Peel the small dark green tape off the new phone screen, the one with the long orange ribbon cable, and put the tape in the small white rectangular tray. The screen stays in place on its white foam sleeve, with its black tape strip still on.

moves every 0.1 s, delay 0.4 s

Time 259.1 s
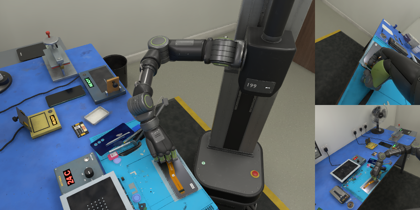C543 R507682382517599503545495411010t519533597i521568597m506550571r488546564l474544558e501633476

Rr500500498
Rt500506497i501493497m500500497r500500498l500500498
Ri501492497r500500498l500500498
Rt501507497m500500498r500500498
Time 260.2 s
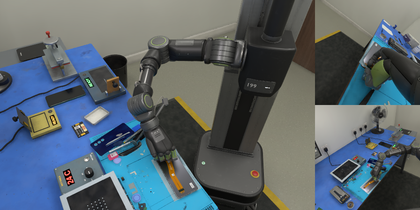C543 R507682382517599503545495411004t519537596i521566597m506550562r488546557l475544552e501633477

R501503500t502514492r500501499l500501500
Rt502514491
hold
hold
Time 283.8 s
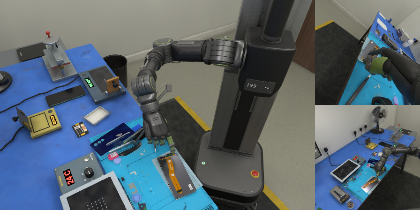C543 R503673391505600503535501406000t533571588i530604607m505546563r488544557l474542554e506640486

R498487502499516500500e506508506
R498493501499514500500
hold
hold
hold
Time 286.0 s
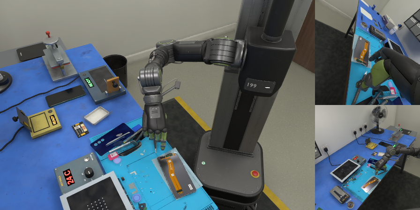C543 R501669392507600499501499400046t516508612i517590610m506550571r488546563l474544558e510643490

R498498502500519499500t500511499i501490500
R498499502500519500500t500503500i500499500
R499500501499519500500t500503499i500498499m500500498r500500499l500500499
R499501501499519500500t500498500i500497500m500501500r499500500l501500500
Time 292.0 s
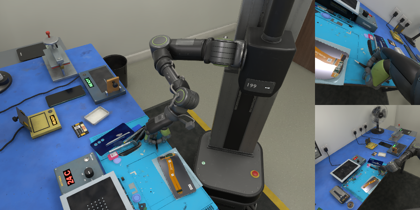C543 R496683396501599487400500494000t519540597i523557595m506550568r488546562l474544556e503635481

Rt501507496i501495497m500500499r500500499l500501499
hold
Rt501509495i501493496m500500499r500501498
hold
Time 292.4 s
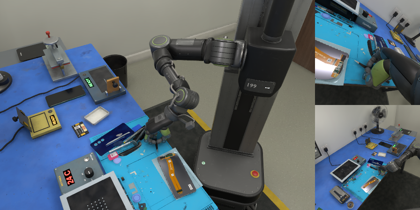C543 R496682396501599487400500494000t519540597i522557595m506550566r488546560l474544555e503635481

Rt502510495i501493496m500500499l500500499
hold
hold
R500500500
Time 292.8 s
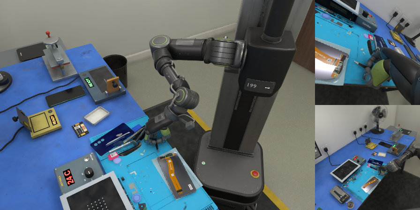C543 R496682396501599487400500494000t519540597i525556595m506550565r488547559l474545554e503635481

R500497500t504511493i502492495m500500499r500500499
R500494500
R501492500t504513492i502491494m500500499l500500499
hold
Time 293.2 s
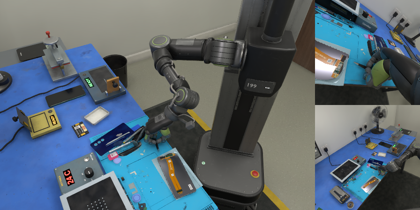C543 R496682396501599487400500494000t517540597i522556595m506550565r488547558l474545553e503635481

R501498500t504514490i502490493m500500499r500500499
hold
Rt504515489i502489492m500500499l500500499
hold
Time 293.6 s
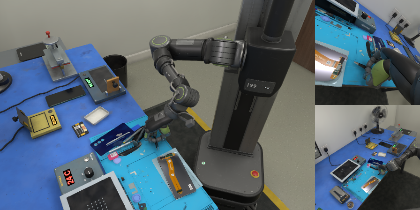C543 R496679396501599487400500494000t518541597i522556595m506550564r488547557l474545553e503635481

R501501499500503500500
R501503499500509500500
R501504500500512500500i502488492m500500499r500501499l500501499
R501505500500512500500
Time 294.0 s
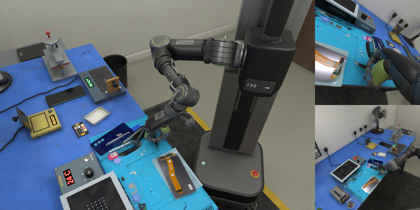C543 R496679396501599487400500494000t518541597i523556595m506550563r488547556l474545552e503635481

R501506500500508500500t505516488
R501506500
R501505500
R501503500
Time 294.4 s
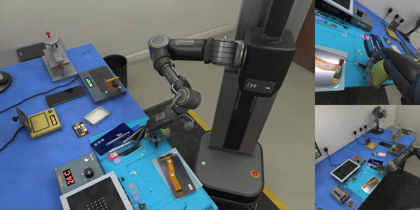C543 R496680396499599487400500506000t518541598i523556595m506550562r488548556l474545551e502633478

hold
hold
Rt503509494i501494496
Rt500499500i500499500
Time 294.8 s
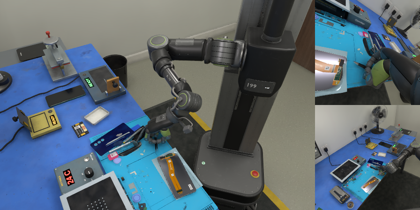C543 R496682396499599487401500511000t518541598i523556595m506550562r488548555l474546551e501631475

Ri500501500
Rt500498500i500502501
Rt500498500i500503501
Rt500497500i499503501
Rt500493500i498510502m500500503r500499502l500499503
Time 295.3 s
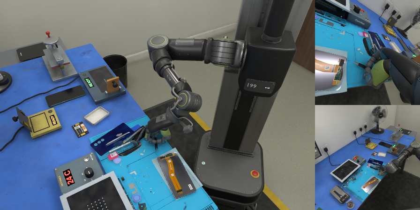C543 R496682396499599487401500511000t518541598i523556595m506550562r488548555l474546551e501631475

Rt500496500i498511502m500500505
Rt501499500i499508501m500500505r500499505l500499505
Ri500501500m500500505r500499503l500500503
Ri500498499m500500504r500500502
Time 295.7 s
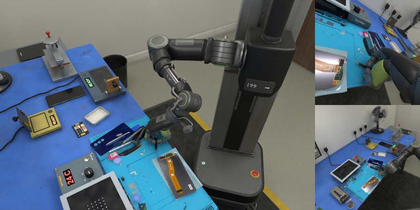C543 R496682396499599487401500511000t518538598i523558596m506550562r488548555l474546551e501631475

Rm500500503r500499504l500499503
Rm500500502
hold
hold
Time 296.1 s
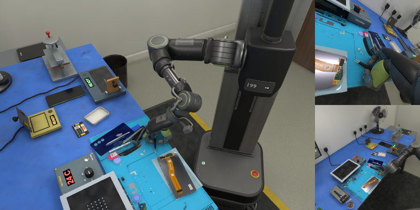C543 R496682396499599487401500511007t518535598i521568598m506550567r488547560l474545555e501631475

hold
R500501500500496500500
R499501500500492499500
R499501500500489498500
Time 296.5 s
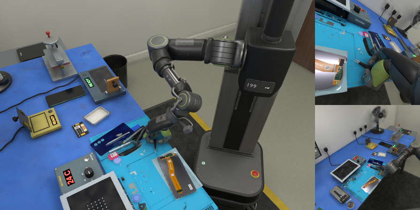C543 R496682396499599487401500511006t519536598i521566597m506550570r488546563l474544558e501631475

R499501500500489497500
R499500500500493498500
R500500500
hold
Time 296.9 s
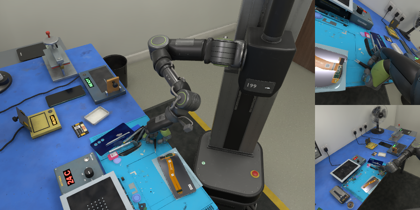C543 R496682396501599487400501504006t519536598i521566597m506550570r488546563l474544558e502633477

hold
Rt500503500i501495500
hold
Rt500504500i501495499
Rt500504500i501495499
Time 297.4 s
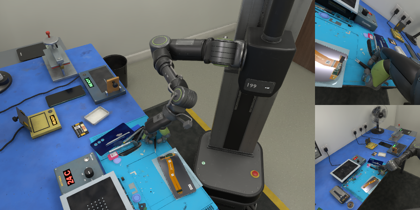C543 R495682396504599487400504496006t519536598i521566597m506550570r488546563l474544558e503635481

Rt500504499i501495498
Rt500500499i500499499
Rt500504498i500498499m500500499r500501499l501500499
Rt500504498i500498499m500500497r500500497l501500498
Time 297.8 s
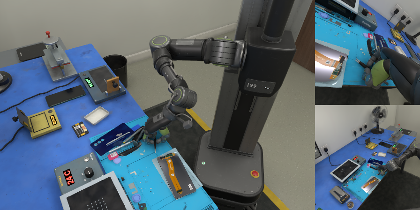C543 R495682396504599487400504496000t519539598i522561597m506550571r488546563l474544558e503635481

hold
Rt501504498i501497499m500500497l501500498
Rm500500497r500500498l500500498
Ri500497499r500500498l500500498
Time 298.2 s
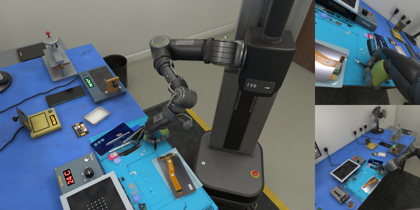C543 R495682396504599487400504496000t519541597i522558595m506550570r488546563l474544558e503635481

Rm500500497r500500498l500500498
hold
Rt501505497m500500498r500500498l500500499
hold
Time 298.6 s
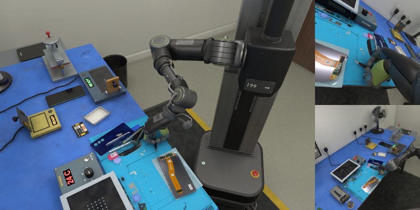C543 R495682396504599487400504496000t519541598i523557595m507550566r488546560l475544555e503635481

hold
Rt500502498i500499499
Rt501500500i500499500r500500501
Rt500499500i500501500
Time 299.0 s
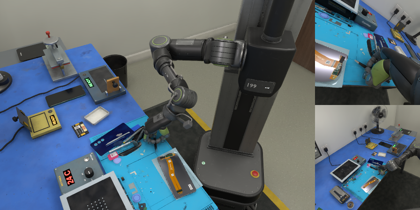C543 R495682396504599487400504496000t518541598i522557595m507550563r488546558l475544553e503635481

Rt500498500i500502500
Rt500497500i500503501
Rt500497500i499503501
Rt500495500i499507502m500500503r500500502l500500501
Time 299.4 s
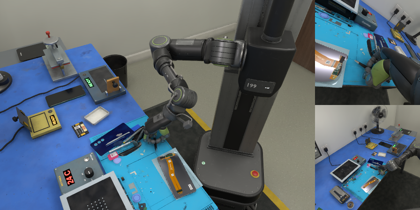C543 R495682396504599487400504496000t519541598i522557595m507550563r488546558l475544553e503635481

Rt500497500i499506501m500500505r500501503l500500503
Rm500500505r500500503
Rm500500504r500501503
Rm500500503r500500503l500500502
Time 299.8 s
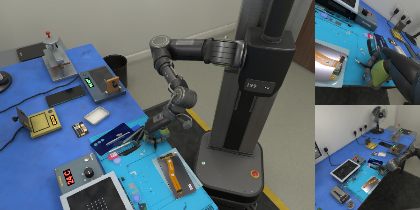C543 R495682396504599487400504496001t518538598i522560596m507550563r488546558l475544553e503635481

hold
Rl500500502
hold
hold
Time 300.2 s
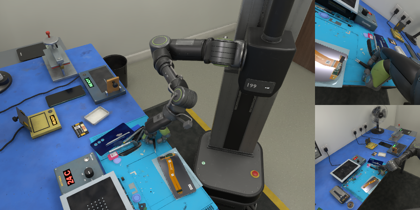C543 R495682396504599487400504496006t518535598i521566597m507550569r488546562l475544556e503635481

R501500499500499498500
R501498499500499495500
hold
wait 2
R498501500500496500500
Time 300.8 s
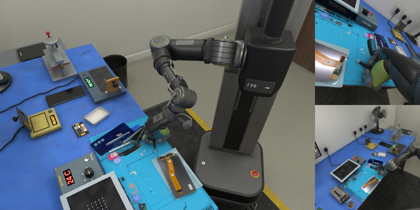C543 R495682396506599487400505495006t518535598i521566597m507550570r488546564l474544558e503635481

R497501500500493500500
R497501500500494500500
hold
hold
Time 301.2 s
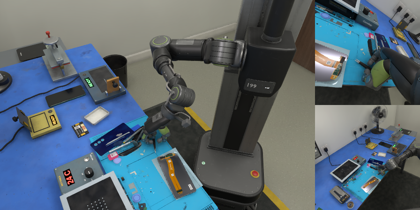C543 R496681396509599487400508495006t518535598i521566597m507550570r488546564l474544558e504635482

hold
Rt500505499i500495499
hold
Rt500504500i501496499
Rt500503500i501496499
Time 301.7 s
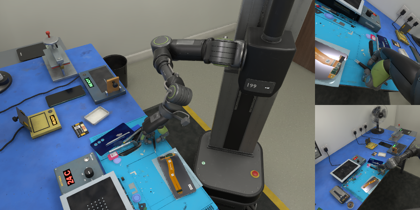C543 R494681396510599488401508488006t518535598i521566597m507550570r488546564l474544558e505637484

Rt500503500i501496499
Rt500504500i500496499
Rt500504500
Rt500501500
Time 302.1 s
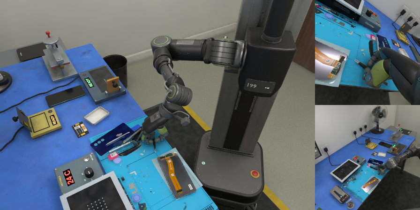C543 R494681396510599488401508488000t518540597i522561596m507550570r488546564l474544558e505637484

Rt501503498i501497499m500500499r500500499l500500499
Rt500502498i500498499m500500498r500500497l500500498
Rm500500497
Rt500502499i500498499l500500498
Rm500500498r500500498
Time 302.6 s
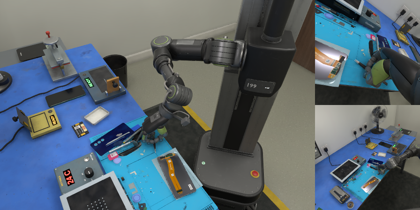C543 R494681396510599488401508488000t518543597i522557595m507550570r488546564l474544558e505637484

Rm500500498l500500499
Rl500501499
hold
hold
Rt500501499i500499499
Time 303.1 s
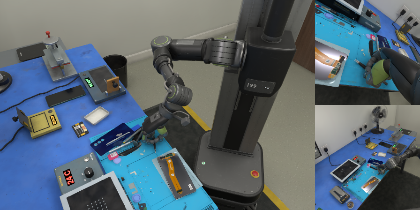C543 R494681396510599488401508488000t518543597i522557595m507550567r488546560l474544555e505637484

Rt500497500i499503501m500500502r500500502l500500501
Rt500493500i499508501m500499503r500500503l500499503
Rt500492501i498509502m500499503r500500504
Ri499506501m500500503
Rt500497500l500500501
Ri500501500
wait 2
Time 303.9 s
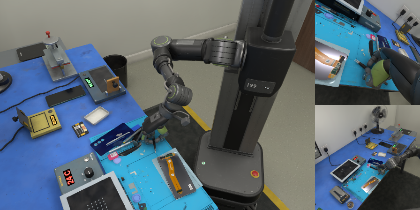C543 R494681396510599488401508488002t518538597i521563596m507549568r488546562l474544557e505637484

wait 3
R501502503500501503500
R501502504500502505500
R502503504500502504500
hold
R501502500
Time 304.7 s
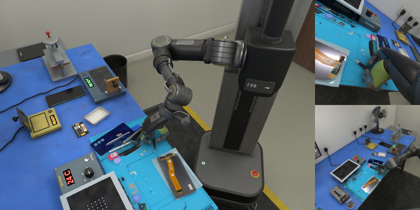C543 R494681396509599488401508488006t518535597i521566597m507549570r488546564l474544558e505637484

hold
hold
Rt500505500i500496499
R500501500
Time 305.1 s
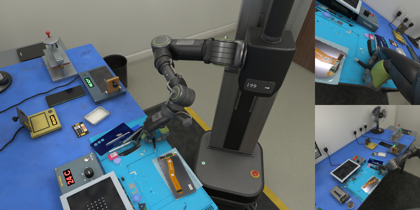C543 R495682397505599488401504490006t518535597i521566597m507549570r488546564l474544558e505637484

Ri500496499
Rt500504500i500496499
Ri500496499
Rt500499500i500500501
Rt501502498i500498499r500500499
Rt501503497m500500498r500500498l500500498
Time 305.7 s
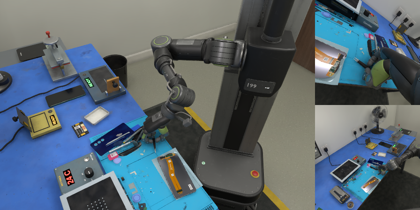C543 R495682397505599488401504490000t518539597i521562596m507549570r488546564l474544558e505637484

Rt501504498i501497498
Rm500500498r500500498
Rm500500498r500500498l500500499
Ri500497499l500501499
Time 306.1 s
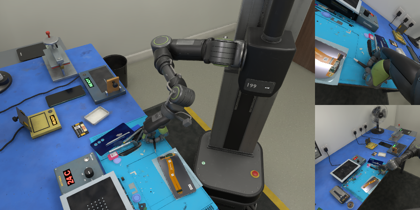C543 R494682397505599488401504490000t518540597i522561596m507549570r488546564l474544558e505637484

Rm500500498
hold
hold
R501498500
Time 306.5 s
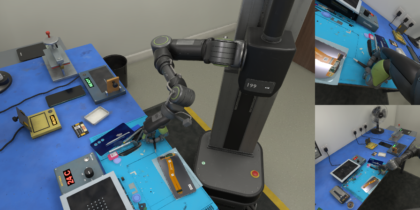C543 R495682397505599488401504490000t519541597i522560595m507550568r488546561l474544556e505637484

R501495500
R501492500
R501490500t501505497r500500499
R501489499
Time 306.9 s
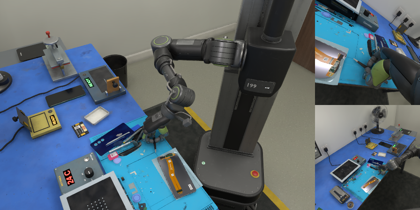C543 R495682397505599488401504490000t518541597i522560595m507550566r488546560l474545555e505637484

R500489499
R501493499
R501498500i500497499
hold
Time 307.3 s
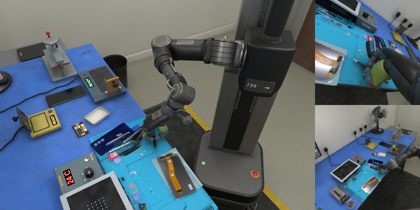C543 R495679397505599488401504490000t519541597i522559595m507550566r488546560l474545555e505637484

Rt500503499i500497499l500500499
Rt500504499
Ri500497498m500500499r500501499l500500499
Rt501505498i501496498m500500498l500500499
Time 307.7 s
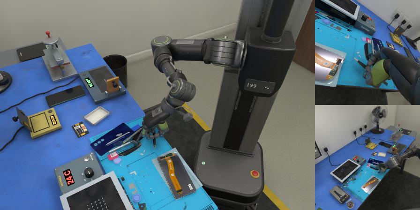C543 R495676397505599488401504490000t519544596i522558595m507550566r488546559l474545555e505637484

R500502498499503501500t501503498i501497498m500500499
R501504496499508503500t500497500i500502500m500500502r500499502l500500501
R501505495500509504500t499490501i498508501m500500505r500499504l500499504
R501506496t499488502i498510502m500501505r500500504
